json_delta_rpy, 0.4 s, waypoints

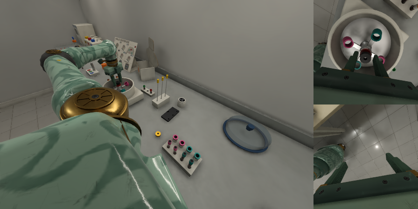R 199 -677 197, 0 0 -100, 0 -100 0, 110. L 147 764 147, 0 0 -100, 83 56 0, 42. Base. Head 65 43. Camera 122 75 527, 31 66 -68, 91 -42 0

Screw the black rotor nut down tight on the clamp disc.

{"right": {"position": {"x": -0.3, "y": -0.2, "z": -0.1}}, "left": {"position": {"x": -0.6, "y": -0.1, "z": 0.0}, "rotation": {"roll": -0.1, "pitch": 0.1, "yaw": 38.7}}, "base": {"forward": 0.1, "left": -0.1, "turn_left": 0.0}}
